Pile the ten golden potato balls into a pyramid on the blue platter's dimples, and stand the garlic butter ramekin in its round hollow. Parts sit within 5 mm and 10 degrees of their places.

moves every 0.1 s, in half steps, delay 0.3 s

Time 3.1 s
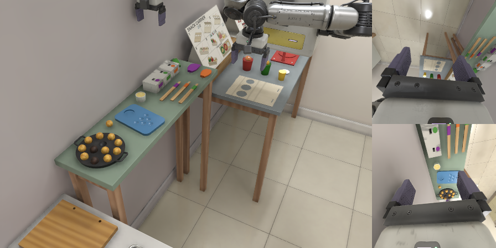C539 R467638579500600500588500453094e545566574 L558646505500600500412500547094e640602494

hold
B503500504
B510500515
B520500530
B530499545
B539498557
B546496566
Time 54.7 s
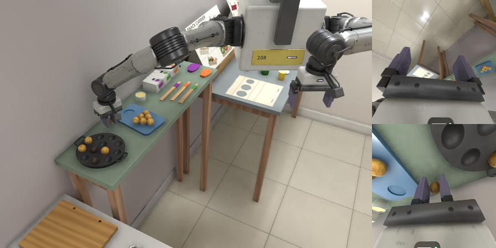C539 R427709504496600501426498433024e492613480 L594646446500600500400500499094e671602475

R589478530499460498500e539438506
R598486534499460498500e535436513
R598494534501460498500
R591504529501460496500
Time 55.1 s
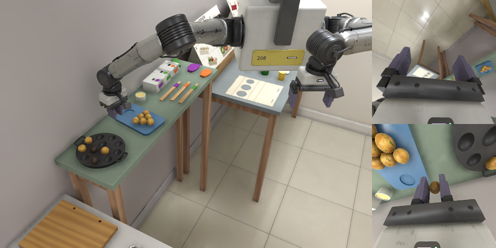C539 R439701507497600501443499418024e499602481 L594646446500600500400500499094e671602475

R575508523501460496500
R552510517499464498500
R534510511499470498500
R516508506
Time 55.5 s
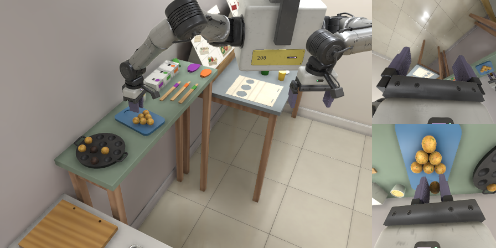C539 R458701514499600500469500405024e505593483 L594646446500600500400500499094e671602475

hold
hold
hold
R500514500500498500500
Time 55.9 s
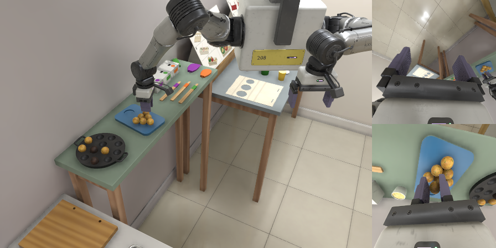C539 R464702516500600500485500401024e505592484 L594646446500600500400500499094e671602475

R500528500
R500526500
R498512501500500500513
hold
R500502500
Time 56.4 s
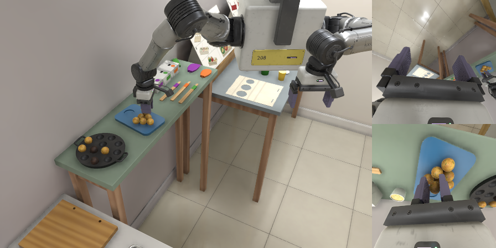C539 R464706516500600500486500401024e502595483 L594646446500600500400500499094e671602475

Re497496503
hold
hold
R500490500
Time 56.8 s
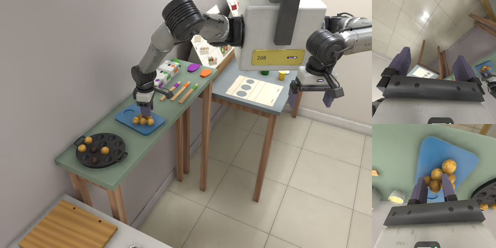C539 R464707516500600500486500401037e502596483 L594646446500600500400500499094e671602475

R500480500
R499468498
R497464497500498500500
R479470483502484499500
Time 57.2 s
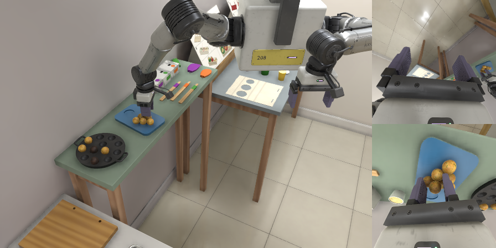C539 R464706516500600500486500401037e503594484 L594646446500600500400500499094e671602475

R457480464502470499500
R435488443500464500500
R422494432500462500500
R417498429500462500500e475532492
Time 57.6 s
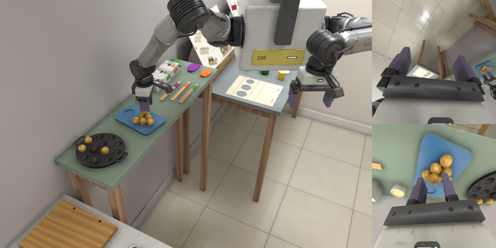C539 R461699513500600500494500400037e506592484 L594646446500600500400500499094e671602475

R414500428500462500500e468534496
R414506428498462501500
R416510427498462501500
R416512427498462501500
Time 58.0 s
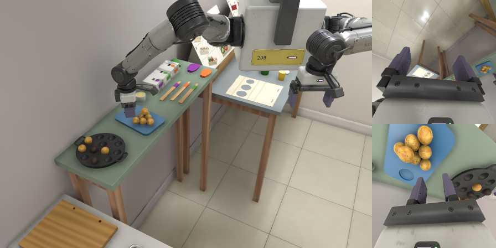C539 R445698499500600500521500402037e502598482 L594646446500600500400500499094e671602475

R416516427498462501500
R416520427498462501500e445560511
R419522431499462502500e440566514
R425522437499464502500e443568518
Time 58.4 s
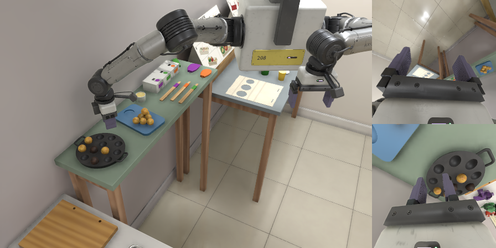C539 R427700484501600500548500412037e493610481 L594646446500600500400500499094e671602475

R438524446498464501500e448564522
R457520462498462501500e458548522
R473516478498464501500
R489508489498478501500
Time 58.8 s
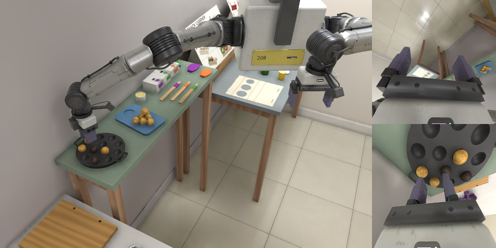C539 R413704471500600501567500426037e484620484 L594646446500600500400500499094e671602475

hold
hold
R500502500500500500500
hold
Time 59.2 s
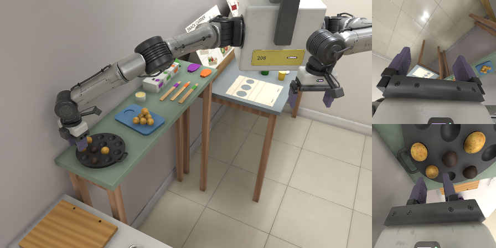C539 R406707465500600500583500444037e478628487 L594646446500600500400500499094e671602475

hold
R498512501
R499524502
R499528502
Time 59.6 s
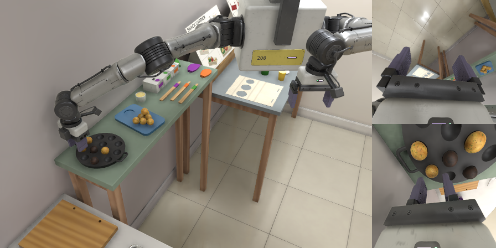C539 R406707465500600500583500444037e478628487 L594646446500600500400500499094e671602475

R500526500500500500497
R500518500
R500510500
R500504500500500500496
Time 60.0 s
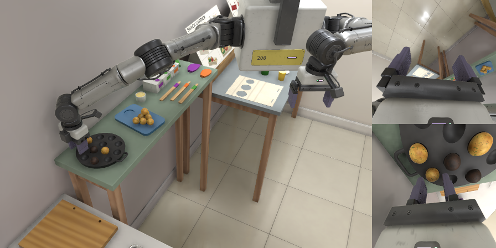C539 R406711466500600500583500444037e477632487 L594646446500600500400500499094e671602475

hold
hold
hold
R500500500500500500497
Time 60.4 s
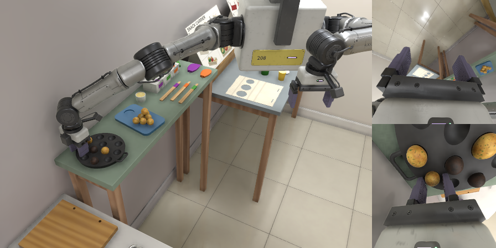C539 R406714466500600500583500444037e477633487 L594646446500600500400500499094e671602475

hold
R500500500500500500497
hold
hold
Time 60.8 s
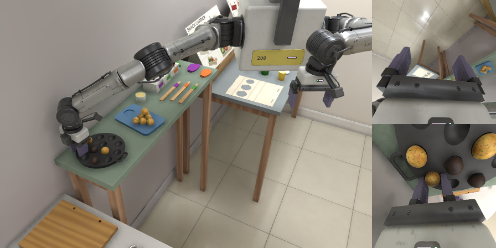C539 R406714466500600500583500444030e477633487 L594646446500600500400500499094e671602475

hold
R500500500500500500497
R500500500500500500496
hold
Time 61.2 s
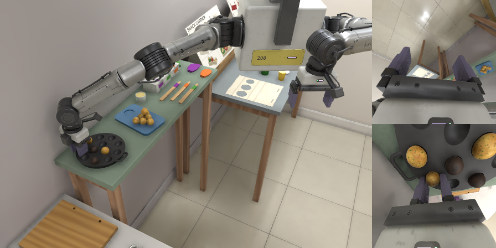C539 R406714466500600500583500444027e477633487 L594646446500600500400500499094e671602475

hold
R500490500
R500478500
R500464500
R503454503
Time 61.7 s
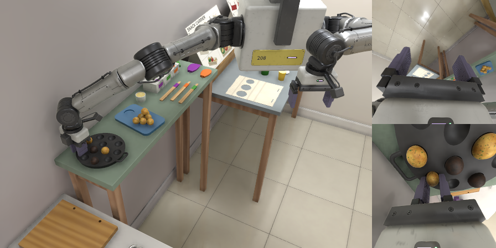C539 R406714466500600500583500444024e477633487 L594646446500600500400500499094e671602475

R519458516500508500500
R538466533500516500500
R560472552500524500500
R572474566500528500500
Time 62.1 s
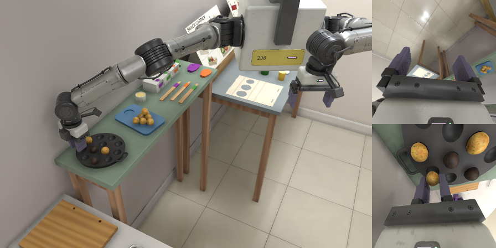C539 R406707466500600500583500444024e478628486 L594646446500600500400500499094e671602475

R580476574500530500500e556420491
R582480575500530500500
R582486575501530498500
R582492575501530498500
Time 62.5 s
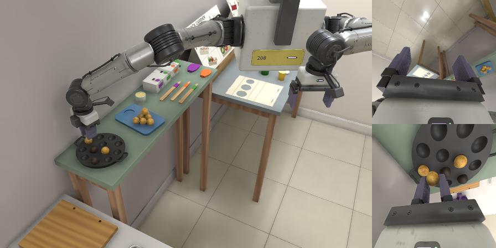C539 R419700478500600500571500430024e491610482 L594646446500600500400500499094e671602475

R582496575502532499500e535452507
R580500574502532499500
R574504567501528498500
R563508558500522500500
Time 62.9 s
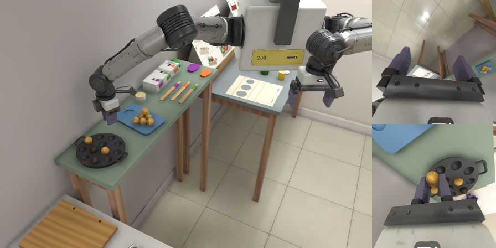C539 R436697494500600499554500416024e500598483 L594646446500600500400500499094e671602475

R544510540500516500500
R527508524502510499500
R513504511
hold
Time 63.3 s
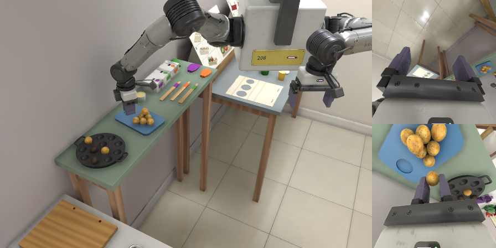C539 R451698507499600499537500407024e503592485 L594646446500600500400500499094e671602475

R500502500499500498500
hold
hold
R500514500
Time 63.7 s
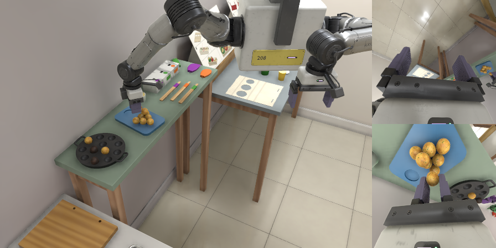C539 R453699509500600500534500406024e503592485 L594646446500600500400500499094e671602475

R500528500
R500534500
R498532501
R500522500e484508502
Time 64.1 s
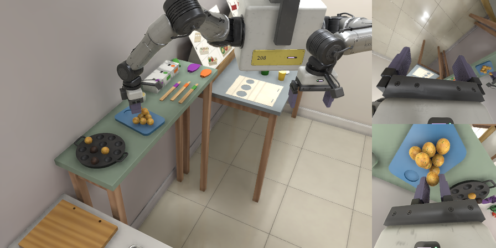C539 R453701509500600500534500406024e501594485 L594646446500600500400500499094e671602475

R500512500501502502513
hold
R500502500500500500500
R500500500
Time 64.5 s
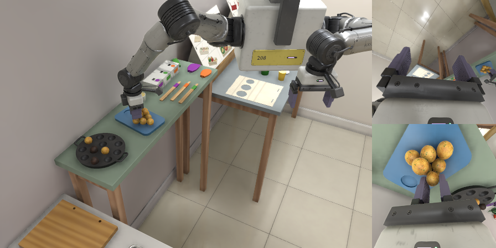C539 R453706509500600500534500406024e498596485 L594646446500600500400500499094e671602475

hold
hold
hold
hold
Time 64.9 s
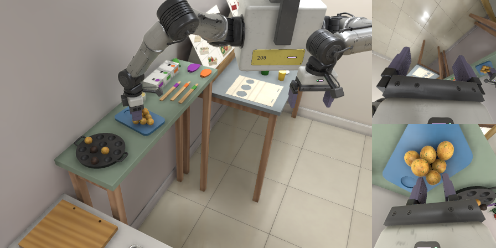C539 R453707509500600500534500406037e498596485 L594646446500600500400500499094e671602475

R500490500
R500480500
R500470500
R497464497500502500500
R489468476500516500500
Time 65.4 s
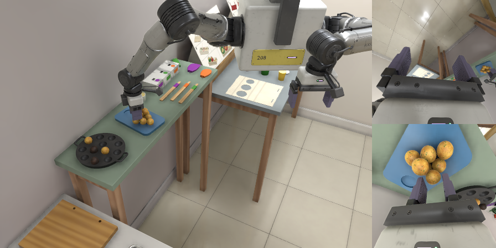C539 R453705509500600500534500406037e499595485 L594646446500600500400500499094e671602475

R479478452500532500500
R466490428500540500500
R458496412500540500500e519544470
R456504406500540500500e511550472
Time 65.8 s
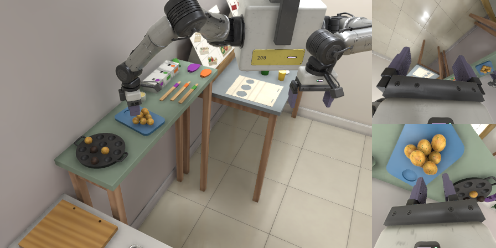C539 R451698504500600500523500403037e505595482 L594646446500600500400500499094e671602475

R455510404500542500500e503556474
R456520406498542501500
R457526408498540501500
R462528419498540501500
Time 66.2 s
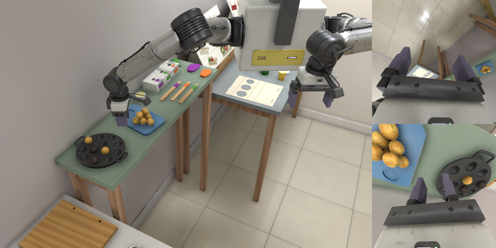C539 R442699485500600501493501400037e508605476 L594646446500600500400500499094e671602475

R468528434498540501500
R475524455498536501500
R484518473500528500500e487526499
R492510488500516500500
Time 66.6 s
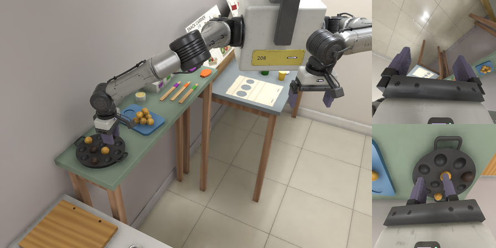C539 R434704468500600500465500406037e506619472 L594646446500600500400500499094e671602475

hold
hold
hold
R500512500
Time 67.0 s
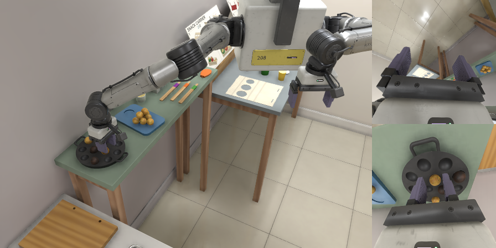C539 R432707464501600500453501412037e504623472 L594646446500600500400500499094e671602475

R500524500499500502500
R500528500
R500524500500500500497
R500518500500500500496
R500512500
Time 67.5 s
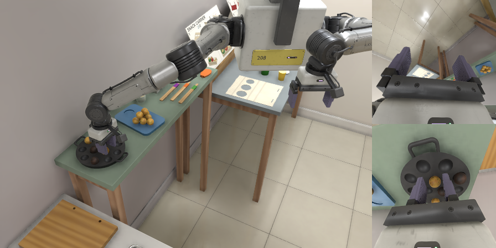C539 R432710464500600500453500412037e504626472 L594646446500600500400500499094e671602475

hold
R500500500500500500497
hold
R500500500500500500497
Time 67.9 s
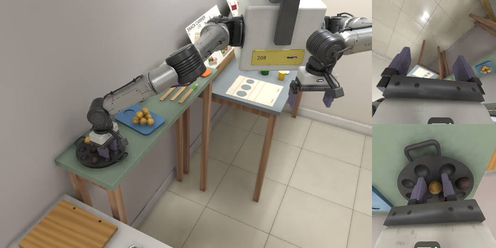C539 R432714464500600500453500412033e503628472 L594646446500600500400500499094e671602475

hold
hold
hold
R500500500500500500497
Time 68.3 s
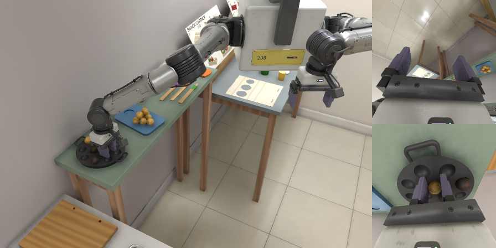C539 R432713464499600500453500412028e503628472 L594646446500600500400500499094e671602475

R500500500500500500496
hold
hold
R500490500
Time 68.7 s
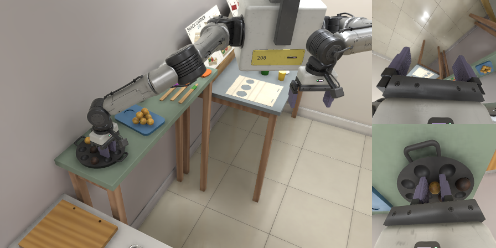C539 R432714464499600500453500412024e503628472 L594646446500600500400500499094e671602475

R500478500
R500462500
R503454503e507466502
R513458517e513458503
R526468534500502500500
